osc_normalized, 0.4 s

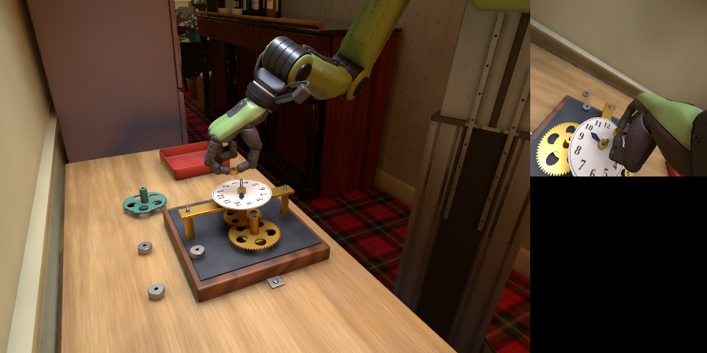R 444 -310 139, 0 0 -100, 84 -55 -1, 4, tips 18 33 106, 19 59 108, 7 44 63, -10 42 56. Base. Camera 848 127 430, -67 -59 -44, -67 75 1

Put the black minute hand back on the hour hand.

[-0.025, 0.062, -0.023, 0.004, -0.009, 0.061, 1.00, 0.000, 0.000, 0.000, 0.000, 0.000, 0.000, 0.000, 0.000, 0.000, 0.000, 0.000, 0.000, 0.000, 0.000, 0.000]
